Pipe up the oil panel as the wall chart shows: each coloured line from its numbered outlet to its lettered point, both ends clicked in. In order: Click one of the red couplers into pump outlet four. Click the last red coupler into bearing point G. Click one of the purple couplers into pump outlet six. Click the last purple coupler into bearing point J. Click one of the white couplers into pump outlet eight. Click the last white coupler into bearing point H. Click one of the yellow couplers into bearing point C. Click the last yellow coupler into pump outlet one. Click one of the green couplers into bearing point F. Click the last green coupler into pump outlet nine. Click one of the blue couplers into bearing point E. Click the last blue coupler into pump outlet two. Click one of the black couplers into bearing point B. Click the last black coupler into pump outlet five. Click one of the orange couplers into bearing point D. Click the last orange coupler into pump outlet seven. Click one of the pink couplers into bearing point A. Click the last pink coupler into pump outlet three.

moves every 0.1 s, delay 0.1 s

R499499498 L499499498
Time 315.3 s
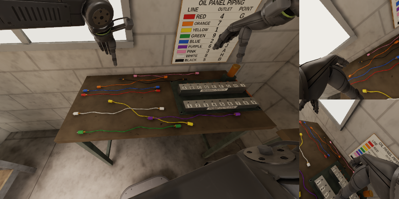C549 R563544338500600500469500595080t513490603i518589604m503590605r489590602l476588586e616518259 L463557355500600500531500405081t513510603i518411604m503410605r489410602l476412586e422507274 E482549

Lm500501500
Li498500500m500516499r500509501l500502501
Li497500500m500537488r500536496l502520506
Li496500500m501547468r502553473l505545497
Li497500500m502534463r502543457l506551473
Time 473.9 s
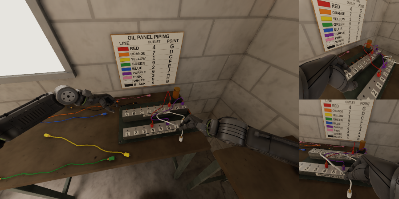C542 R536609322443582505508500600000t513536605i513546606m505538553r491536547l482535543e624574256 L456600344563575479480490403017t513481605i513440605m505463563r491467556l482467550e380573269 E500542

hold
hold
hold
hold
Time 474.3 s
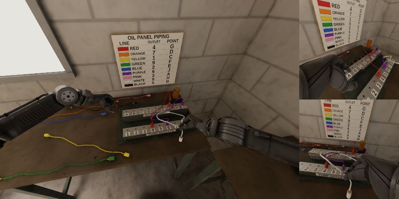C542 R536609322443582505508500600000t513536605i513546606m505538553r491536547l482535543e624574256 L456600344563575479480490403017t513481605i513440605m505463563r491467556l482467550e380573269 E500542

hold
hold
hold
hold
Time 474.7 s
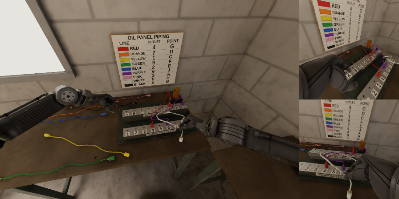C542 R536609322443582505508500600000t513536605i513546606m505538553r491536547l482535543e624574256 L456600344563575479480490403017t513481605i513440605m505463563r491467556l482467550e380573269 E500542

hold
hold
hold
hold
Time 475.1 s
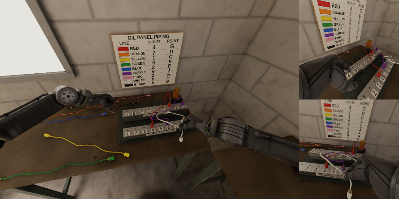C542 R536609322443582505508500600000t513536605i513546606m505538553r491536547l482535543e624574256 L456600344563575479480490403017t513481605i513440605m505463563r491467556l482467550e380573269 E500542

R504505500
R508509500
R510514501
R510516501
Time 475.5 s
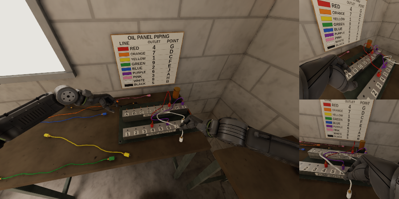C542 R537611322443582505508500600000t513536605i513546606m505538553r491536547l482535543e625574255 L456600344563575479480490403017t513481605i513440605m505463563r491467556l482467550e380573269 E500542

R505517501
R499517500
R492516500
R487515499
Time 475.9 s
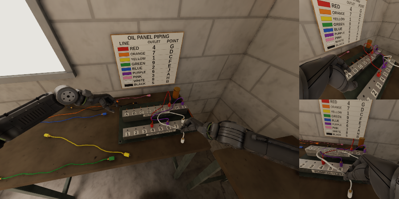C542 R539616323443582505508500600000t513536605i513546606m505538553r491536547l482535543e624575254 L456600344563575479480490403017t513481605i513440605m505463563r491467556l482467550e380573269 E500542

R484513499
R484512499e491516512
R484511499e491515512
R483511499
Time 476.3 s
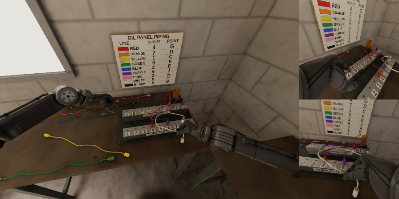C542 R534621323443582504508500600000t513536605i513546606m505538553r491536547l482535543e622580257 L456600344563575479480490403017t513481605i513440605m505463563r491467556l482467550e380573269 E500542

R483511499
R483511499
R484511499
R483511499
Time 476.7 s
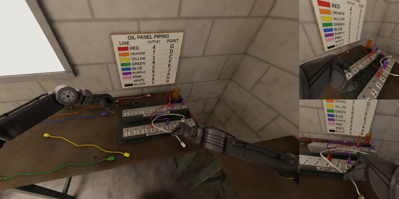C542 R528625323443582505508500600000t513536605i513546606m505538553r491536547l482535543e618587261 L456600344563575479480490403017t513481605i513440605m505463563r491467556l482467550e380573269 E500542

R484511499
R485510499
R490507499
hold
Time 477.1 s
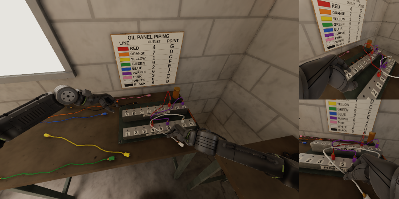C542 R523629323443582505508500600000t513536605i513546606m505538553r491536547l482535543e614592264 L456600344563575479480490403017t513481605i513440605m505463563r491467556l482467550e380573269 E500542

R498501499
hold
hold
hold
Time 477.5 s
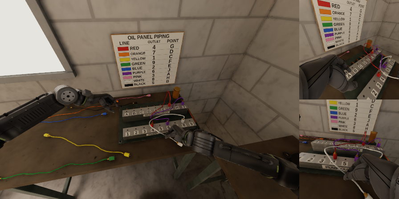C542 R522630323443582505508500600000t513536605i513546606m505538553r491536547l482535543e613593264 L456600344563575479480490403017t513481605i513440605m505463563r491467556l482467550e380573269 E500542

hold
R498503499503500500500
R495506499505500500500
R493510499507500500500
R492511499508500500500
